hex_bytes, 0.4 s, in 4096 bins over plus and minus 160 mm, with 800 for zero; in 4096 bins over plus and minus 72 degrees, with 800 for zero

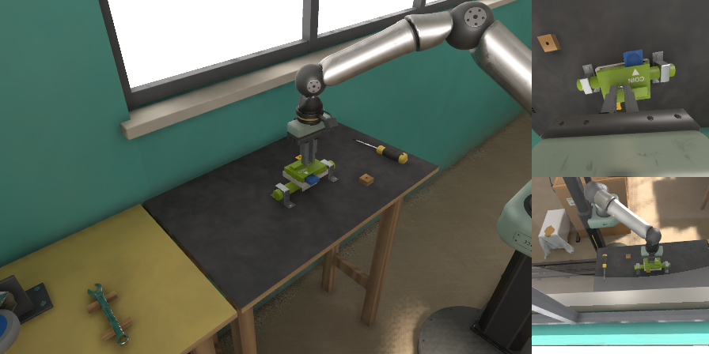R 98 558 859, 0 100 0, -82 0 -58, 13. Camera 1513, -2 58 81, 100 3 0

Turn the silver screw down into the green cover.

80680A8308018017DEFFF
